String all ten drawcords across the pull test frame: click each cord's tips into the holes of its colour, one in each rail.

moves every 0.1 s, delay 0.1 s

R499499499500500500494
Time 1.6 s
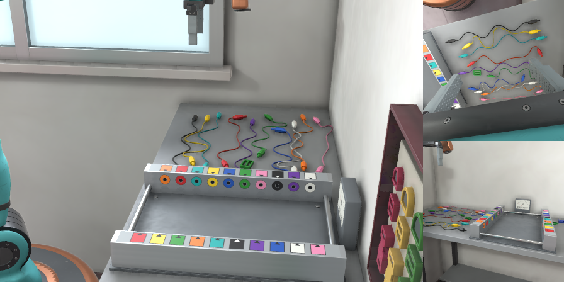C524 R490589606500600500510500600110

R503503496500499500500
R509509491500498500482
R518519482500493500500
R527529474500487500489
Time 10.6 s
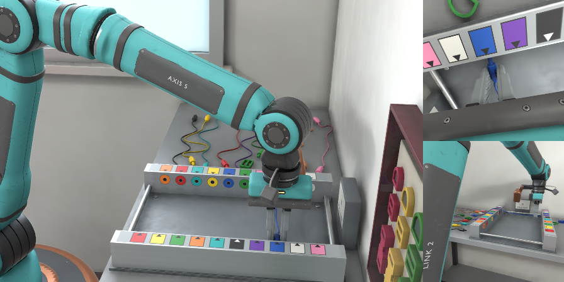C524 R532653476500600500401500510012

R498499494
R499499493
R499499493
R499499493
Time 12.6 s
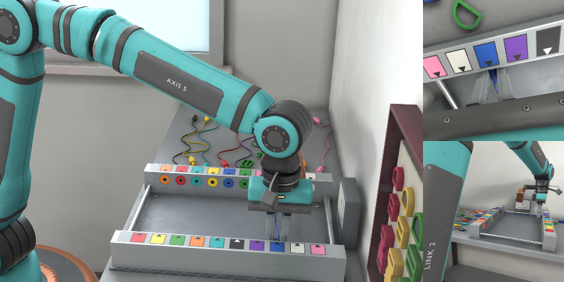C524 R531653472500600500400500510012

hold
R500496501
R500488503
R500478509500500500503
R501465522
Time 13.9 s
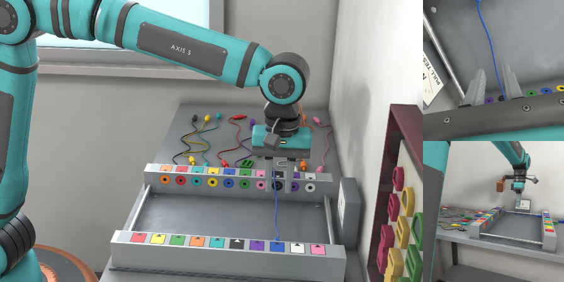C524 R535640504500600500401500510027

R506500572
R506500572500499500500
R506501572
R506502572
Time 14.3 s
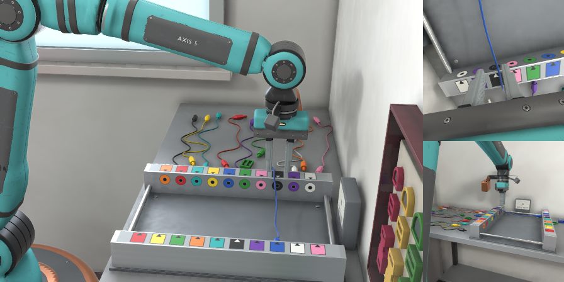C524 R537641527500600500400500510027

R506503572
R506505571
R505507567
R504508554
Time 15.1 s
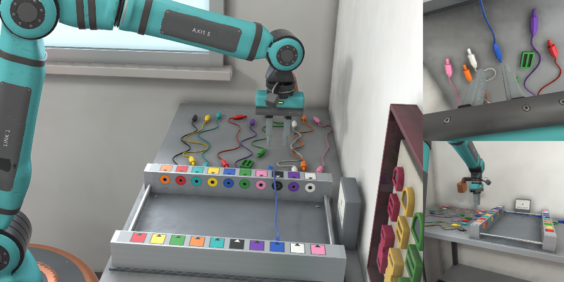C524 R540644566499600499400500509027

hold
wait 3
R499499498
R499499497
hold
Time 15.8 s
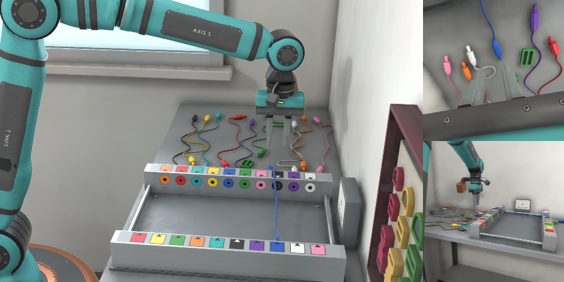C524 R541645567500600500400500509027

hold
hold
R495508495500497499500
R492519492500494499500
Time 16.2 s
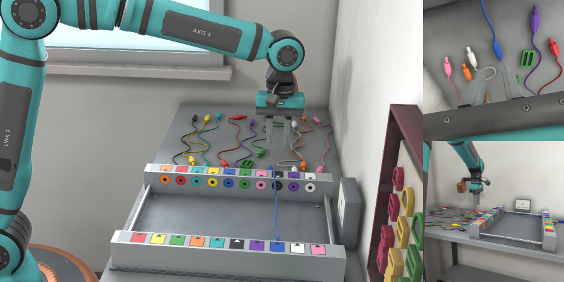C524 R541645566500600500400500509027

R489533489500490500500
R490542489500488500500
R493540492500490500500
R496530495
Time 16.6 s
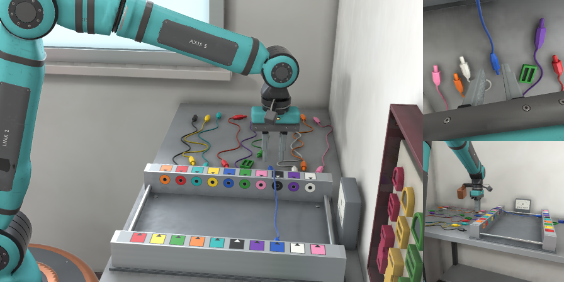C524 R538655563500600500400500498027

R498516498
hold
hold
R499499500500500500473
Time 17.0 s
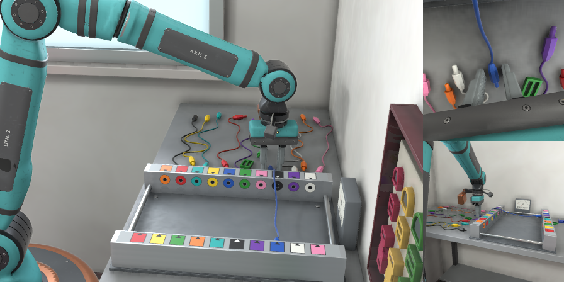C524 R537662562500600500400500495027

hold
R499499500
hold
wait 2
R499491499
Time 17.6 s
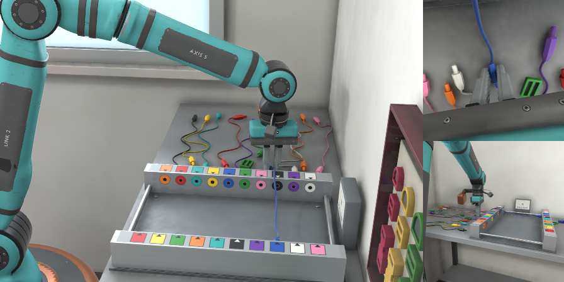C524 R537662562500600500400500495012

R499480499
R498462498501501500500
R496448495500502500500
R489444485500503500500
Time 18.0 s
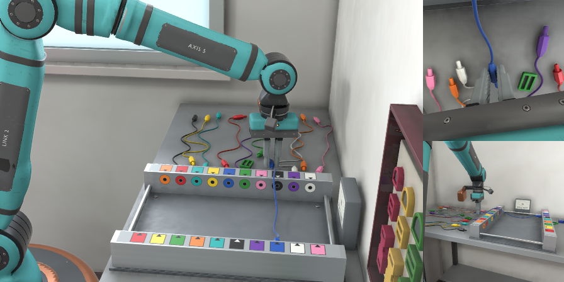C524 R537655562500600500400500495012

R481448472500504500500
R472464458500505500500
R466479448500505500500
R463491443500505500500
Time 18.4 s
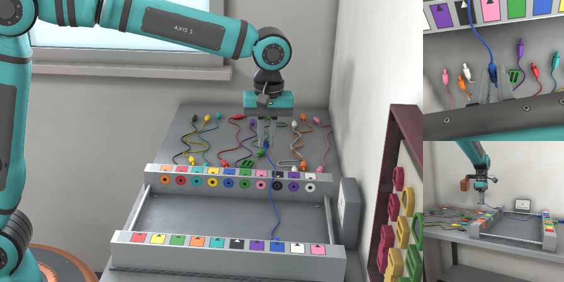C524 R531640553500600500400500500012

R461497441499504500500
R461499441499504500500
R461501442499504500500
R464510446499505500500
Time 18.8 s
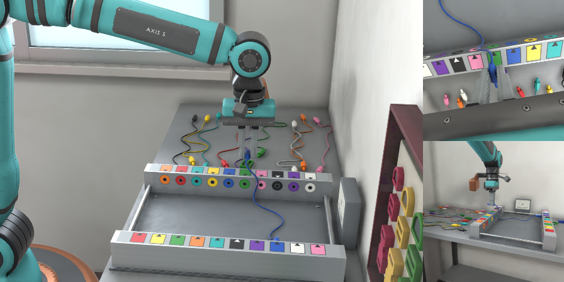C524 R519639534500600500400500505012

R468520453499505500500
R478532470
R487538487500502501500
R495532501
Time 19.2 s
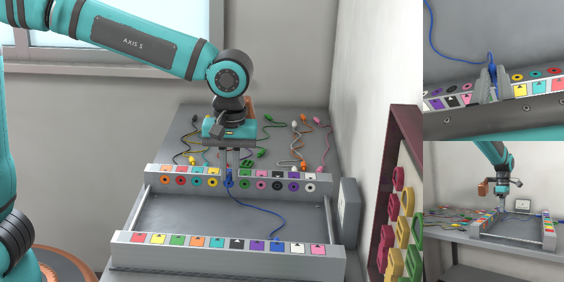C524 R510645520501600500400501510012

R499521508
R499509508
hold
hold
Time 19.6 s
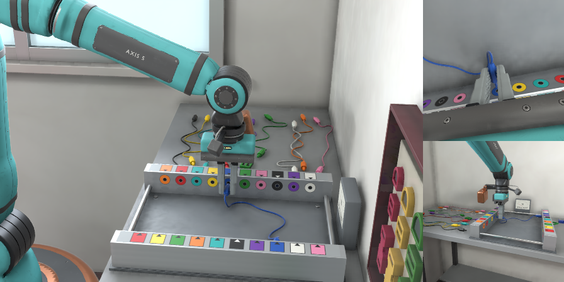C524 R509653521500600500400500510012

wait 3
R500499501
R500499502
hold
hold
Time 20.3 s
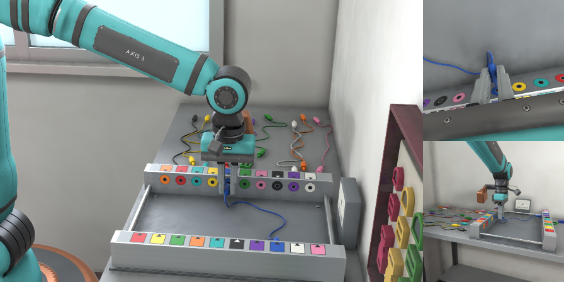C524 R510653522500600500401500510012

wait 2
R499499503
R499498505
R499498507
R499498507
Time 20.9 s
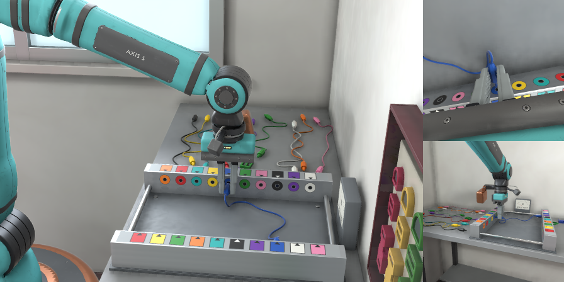C524 R510653523500600500401500510012

R500499508
R500499508
R500499509500500500500
R500499508
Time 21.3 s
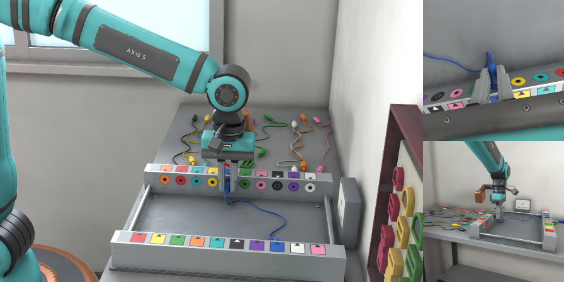C524 R510653525500600500401500510012

R500499509
R500499510
R500499510
R500499510
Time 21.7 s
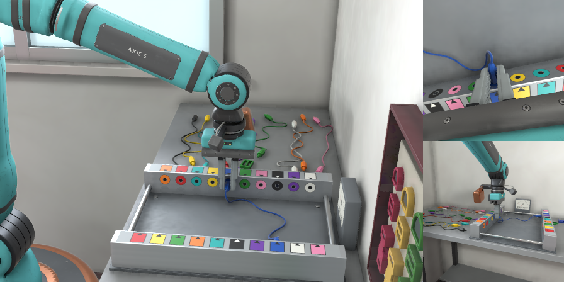C524 R510653527500600499401500510012

R499499501
hold
hold
R499499501
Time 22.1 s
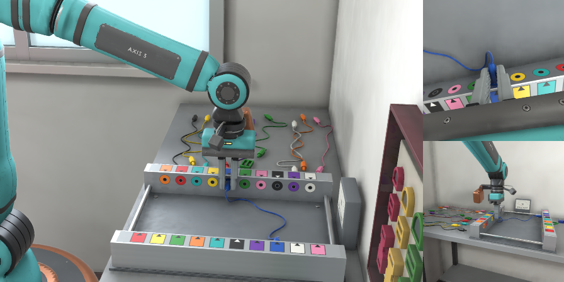C524 R510653527500600499401500510012

hold
hold
R499499501500500500500
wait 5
R499499500
hold
R499499500500500500512
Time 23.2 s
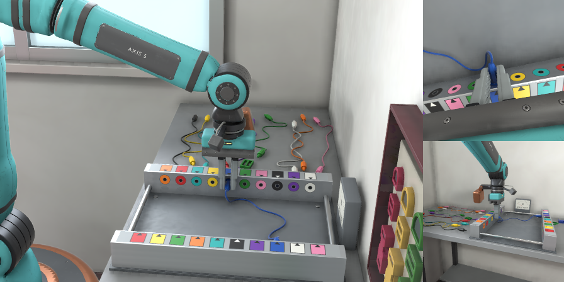C524 R510653527500600499401500510012

hold
hold
hold
R499497500
R499489498
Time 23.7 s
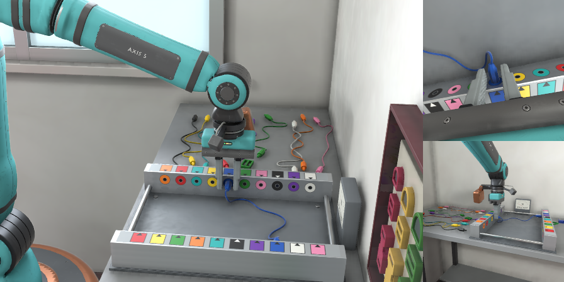C524 R510653527500600499401500510024

R500478497501500500503
R507466499
R516460505
R529468520
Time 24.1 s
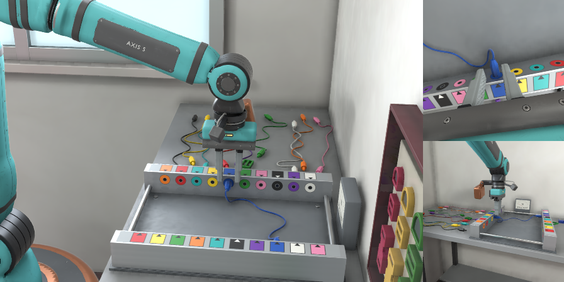C524 R511646526500600500401500510027

R540481534
R548494545
R552500549
R553502550
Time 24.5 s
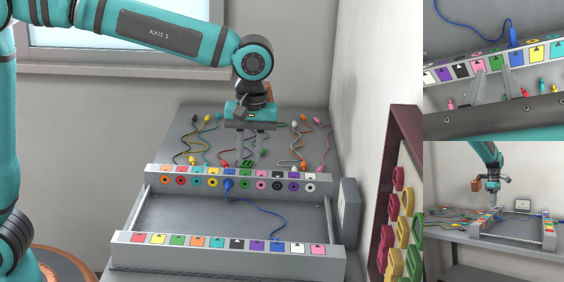C524 R524640536499600500401499510027

R553502550
R552504551
R551507551500501499500
R550512551
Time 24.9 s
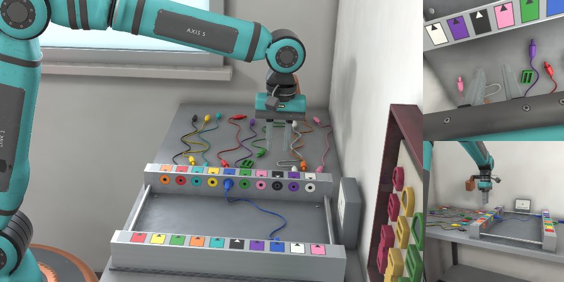C524 R541641553499600500401499511027

R547517549
R538518541
R527516531
R515510517
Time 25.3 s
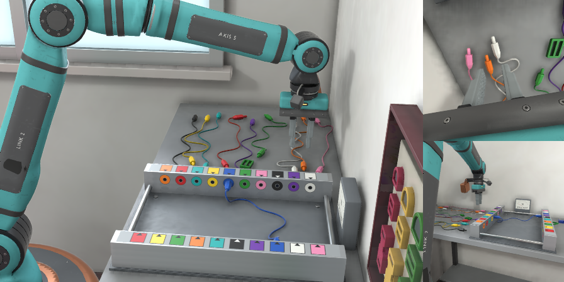C524 R556647568500600499401500511027

R506504508
hold
hold
hold
R499506498501500500496
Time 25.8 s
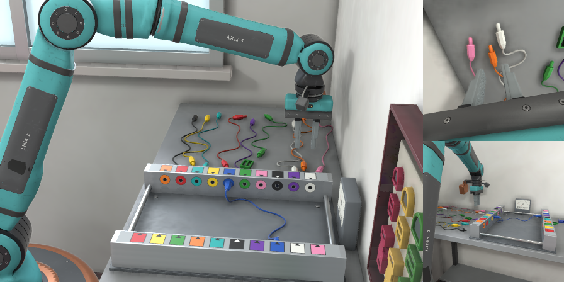C524 R559649572500600499401500511027

R498514497
R498525496
R498530497500501500500
R498528498
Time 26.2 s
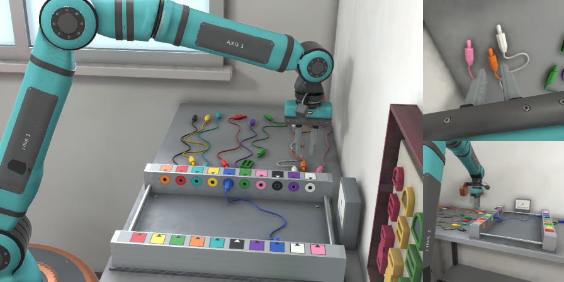C524 R558654571500600500401500511023

R499521499
hold
R499504499
hold
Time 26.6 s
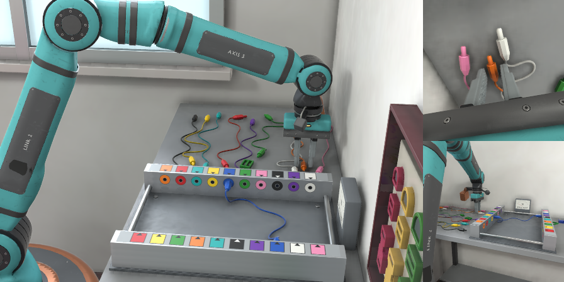C524 R558661571500600500401500512023

R499499499500500500477
hold
hold
hold
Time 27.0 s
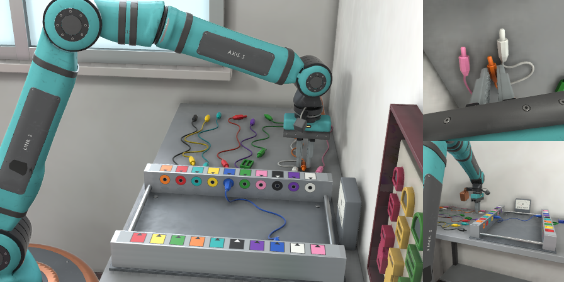C524 R558661571500600500401500512012

R499499500
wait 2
R499489499
R499477499
R499458494
R500444487
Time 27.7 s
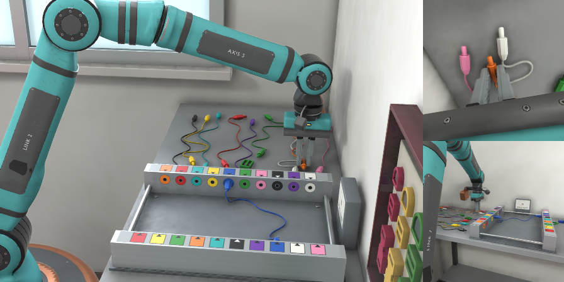C524 R558659571500600500401500512012

R500442471
R500449455
R499466440
R496481431500499500500
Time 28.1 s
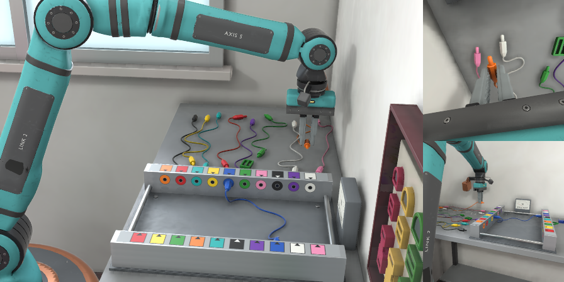C524 R559642564500600500401500512012

R489491427
R480496427
R470497431
R461499436
